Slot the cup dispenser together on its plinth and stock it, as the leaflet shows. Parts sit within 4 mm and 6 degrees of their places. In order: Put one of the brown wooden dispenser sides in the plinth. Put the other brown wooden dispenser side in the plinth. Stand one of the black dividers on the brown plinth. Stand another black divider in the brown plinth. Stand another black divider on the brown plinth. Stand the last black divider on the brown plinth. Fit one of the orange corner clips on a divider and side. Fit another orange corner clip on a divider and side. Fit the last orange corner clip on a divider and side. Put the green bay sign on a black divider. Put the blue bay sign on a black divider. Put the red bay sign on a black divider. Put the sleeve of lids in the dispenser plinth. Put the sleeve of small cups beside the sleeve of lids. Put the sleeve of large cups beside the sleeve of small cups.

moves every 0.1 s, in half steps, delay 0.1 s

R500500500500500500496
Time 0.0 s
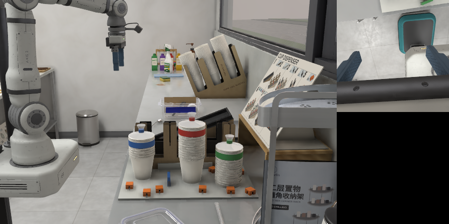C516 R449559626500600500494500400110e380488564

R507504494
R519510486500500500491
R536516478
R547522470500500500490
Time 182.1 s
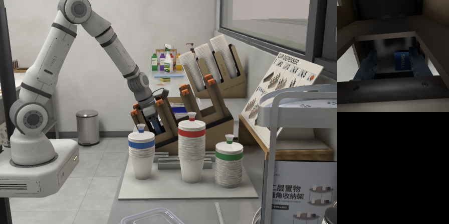C516 R490625617537593500500500400052e418500586

R493484495
hold
hold
hold
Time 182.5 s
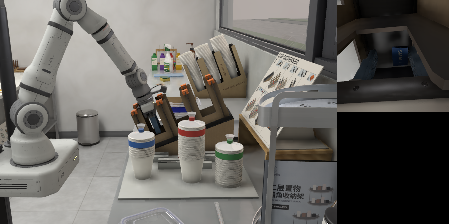C516 R488623616537593500500500400052e414498584

R500508500497502503500
R500518498495502507500
R500528498494502511500
R499534496493502514500
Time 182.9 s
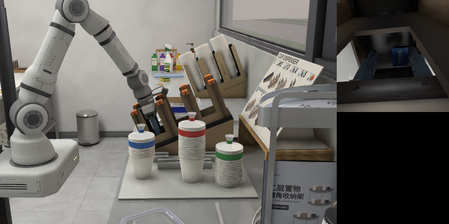C516 R488625616533594498499498400052e416499585

R500530498492502512500
R502524500495502507500
R502518498
R503512497
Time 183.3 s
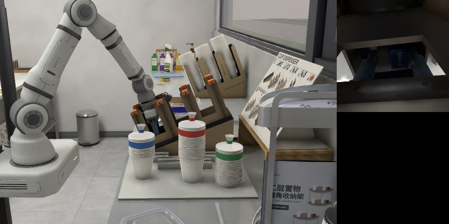C516 R488631615526596493498494400052e422502589

R503508497
R503506497
R503506497
R503508497
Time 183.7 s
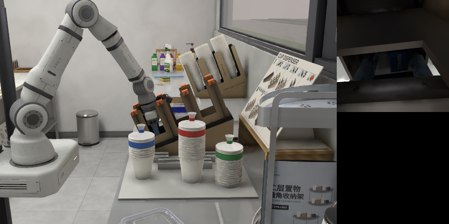C516 R489633615527596493498494400052e423503589

R504510499
hold
hold
hold
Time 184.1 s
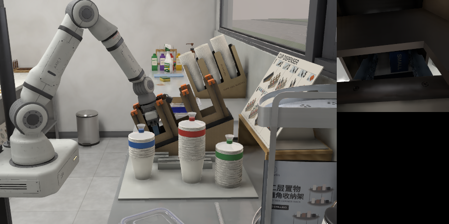C516 R489633615527596493498493400052e424504589

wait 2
R502508502
R503508503
R503508505
R502508508
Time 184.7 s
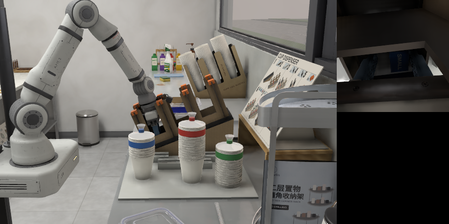C516 R489633615527596492497493400053e424504590

R502506510
R502502508
R499498506
R500498498
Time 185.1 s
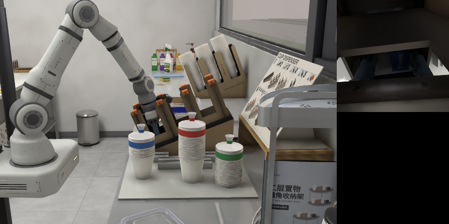C516 R489633615527596492497492400053e423504590

R498500492
R500502492500500500500
R501504496
R504508499
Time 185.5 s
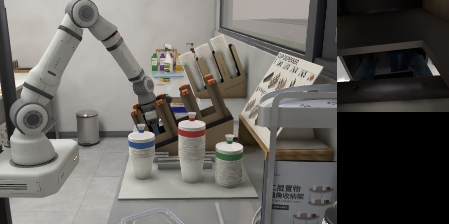C516 R489632615527596493498493400052e423503589

R504508499
R504508499
hold
hold
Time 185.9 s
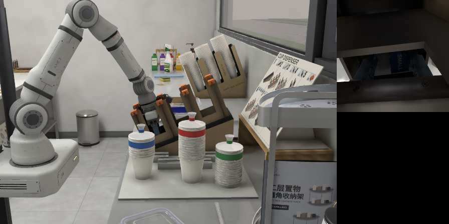C516 R489633615527596492497493400052e424504590

R500502500
R498494502502500500484
R501488506503498495500
R506486509506498490460
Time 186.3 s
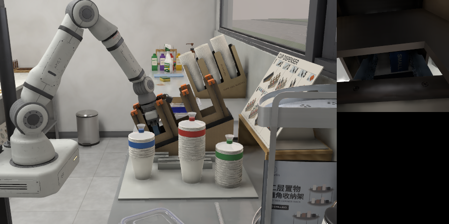C516 R489632615527596493497493400052e423503589

R510486510507498486461
R517490511507498484460
R515494511507498484467
R512500508506498489500
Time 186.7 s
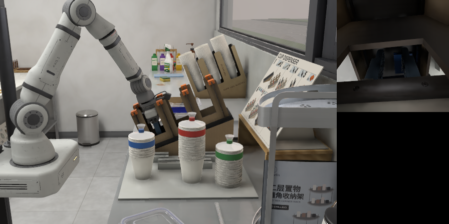C516 R491630617535594497499498400024e421502588

R509506504
R506512501
R506512501
R504510499
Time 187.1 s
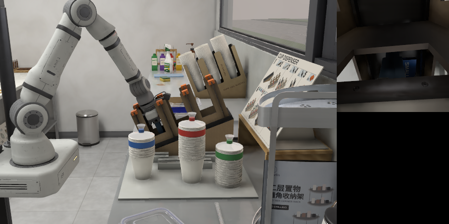C516 R493631618540592500499500400000e422503589

R500506500
R497504503500500502500
R495502503499500506500
R495502503499500506500
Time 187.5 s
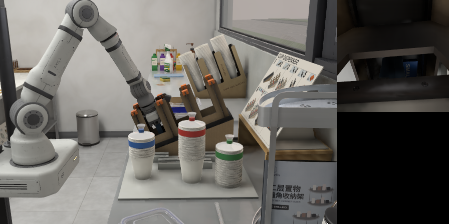C516 R493632618539592500499500400000e423503590

R495502503501500506500
R495502503501500506500
R495502503
R494500501499500504510
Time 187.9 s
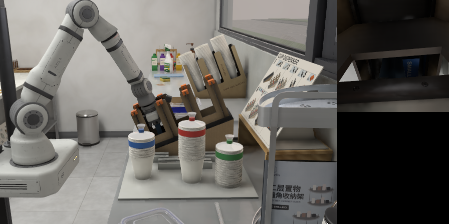C516 R492633619535594500499500400000e423504590

R496494499500500500507
R499486496499500496518
R495478495499500496500
R492474493499500496530
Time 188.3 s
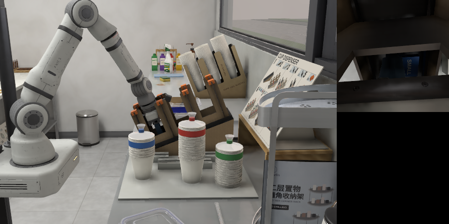C516 R492632619535594500499500400000e422503589

R490474492
R492476491500500500536
R492480491
R492480493500500500527
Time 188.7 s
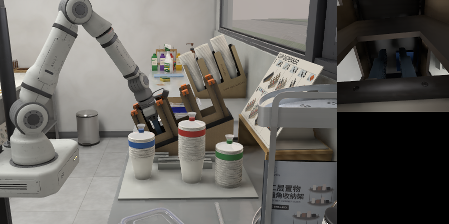C516 R490626617536593500499500400025e418500587

R492482493
R493484495
R495490497
hold
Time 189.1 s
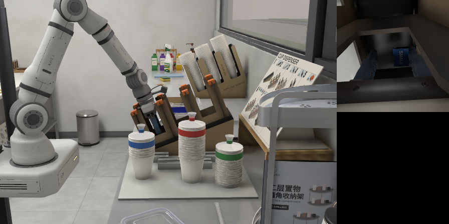C516 R488623616537593500499500400052e414498584

hold
hold
R504504499500500500492
R506508501502500498481
R509512502
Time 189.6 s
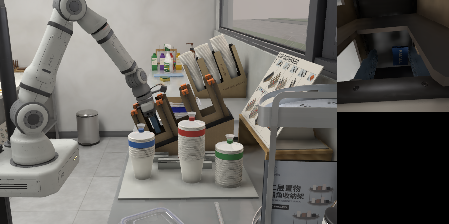C516 R488622616537593500499500400052e414498584

R509514502500500498472
R508514500500500498500
R508514500500500498479
R508514500500500498500
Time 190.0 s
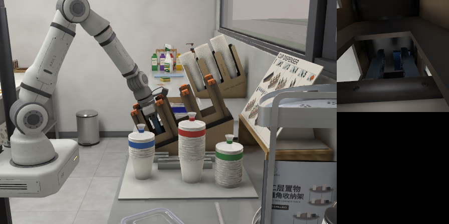C516 R490625616538593500499500400022e417499586

R509514502500500498487
R509514502
R509512502502500498500
R506514501
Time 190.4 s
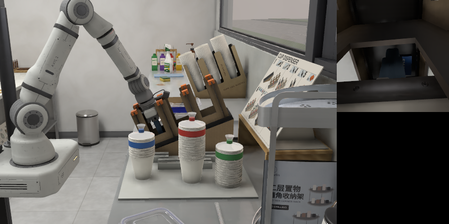C516 R492628616539592500499500400000e420501587

R506514501
R506514501
R506512499
hold
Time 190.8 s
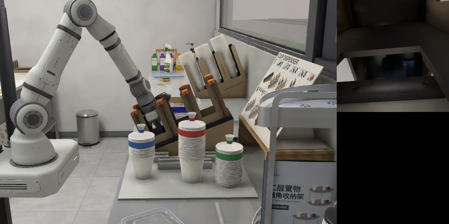C516 R494631617540592500499501400000e422503588

R500502500
R497500503
R495502503498500502500
R495502503499500504500
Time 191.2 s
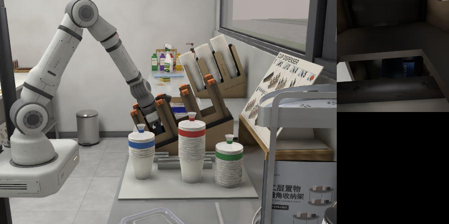C516 R494632617540592500499501400000e423503589

R495502505499500506500
R495502505501500506500
R495502505501500506500
R495500503501500506500
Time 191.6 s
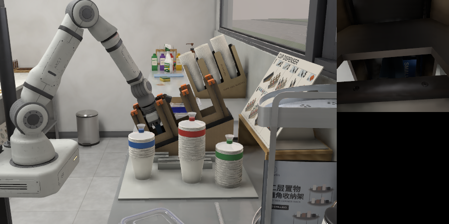C516 R493633618536593500499500400000e423503589

R495500503
hold
hold
hold
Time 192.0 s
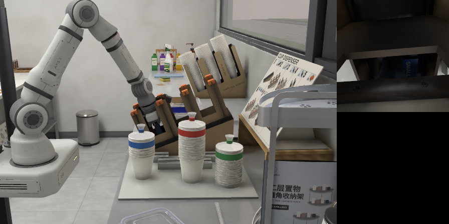C516 R492633618534594500499501400000e423504589

R500494498
R500486498499500496500
R497478497
R491472498499500496519
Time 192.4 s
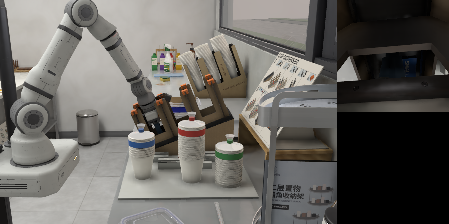C516 R492631618535594500499500400000e422503589

R491472496
R489474494500500498538
R490476492
R490476494500500500538
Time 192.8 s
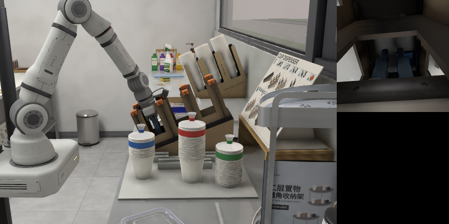C516 R490626617537593500499500400018e418500587

R492478493
R493482495
R495490497
hold
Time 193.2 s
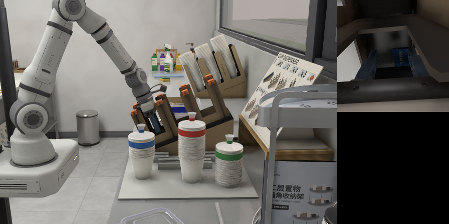C516 R488621616537593500499500400052e414497584

hold
R496488499
R490474500
R482456500
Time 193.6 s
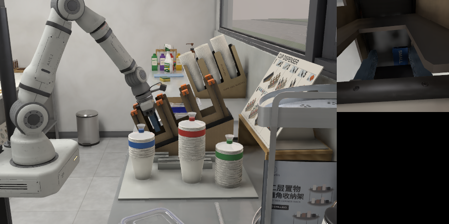C516 R487620616537593500499500400052e413497583

R479448496500500500512
R483456477
R488472453500498502531
R496488433
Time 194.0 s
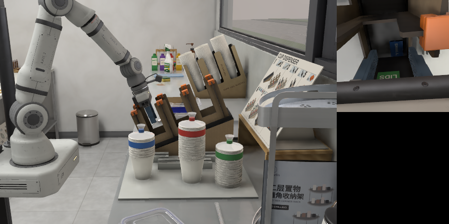C516 R484611613537593500499500400056e404493578

R500500424500500500535
R505510427
R507518439
R512532463
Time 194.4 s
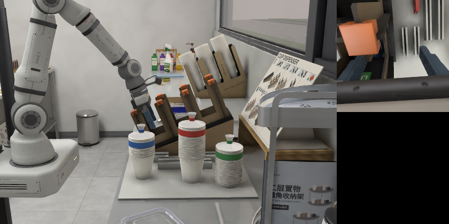C516 R484611598537593500500501400092e401491572

R517542486
R518542498
R515532501
R506516499
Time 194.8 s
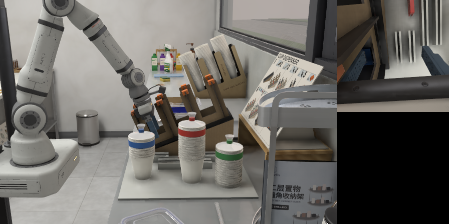C516 R487619595536593500500500400096e408493573

hold
hold
R500510500501500504500
R500522500504500507500
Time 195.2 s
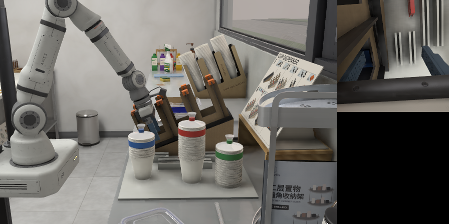C516 R487621594536593500500500400096e410494574

R500534500504498511500
R498540500507498513500
R500538500507498513500
R502530500504498509500
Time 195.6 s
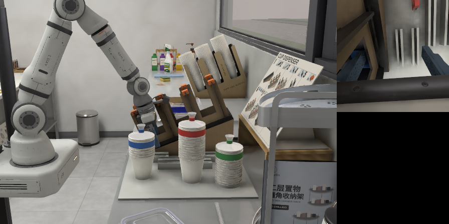C516 R487628594529596504500504400096e416497575

R504522501501500506500
R504516499
R503510497
R502508498
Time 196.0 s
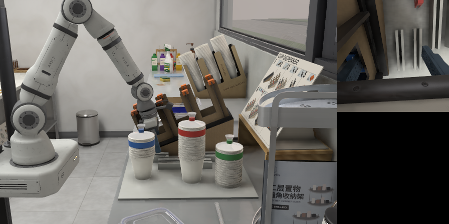C516 R488632594525597505500505400096e422499576

R502506498
R502508500
hold
hold
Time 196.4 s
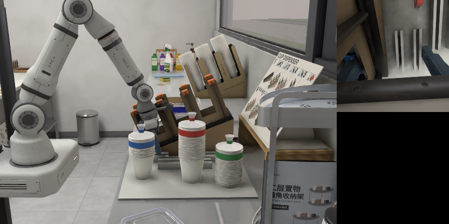C516 R488633594525597506500506400095e423500576

R502506502498500500500
hold
R501506504
R502506508
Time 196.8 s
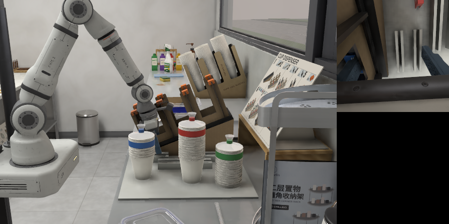C516 R489633594525596506501507400095e423500576

R502508510
R502508510
R504508507
R503508505
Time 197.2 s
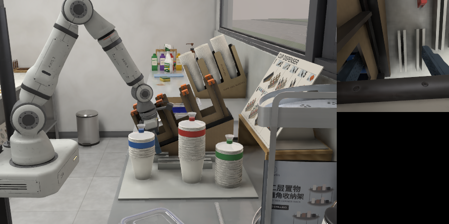C516 R488633595526596507501507400095e423500576

hold
hold
R501502504
R500498502
R500496498496500501500
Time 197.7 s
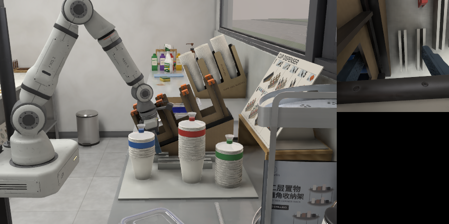C516 R488633596525597506500506400095e423500576

R498494492494500501500
R498494490494502499500
R500496492496502499500
R501502496
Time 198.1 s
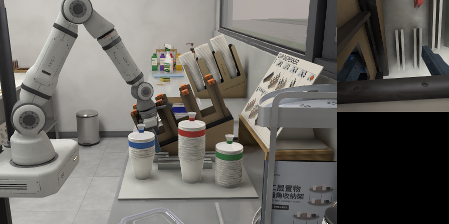C516 R488632594525597503500503400096e422499576

R502506498498500500500
R504510499
R504508499
R502506500
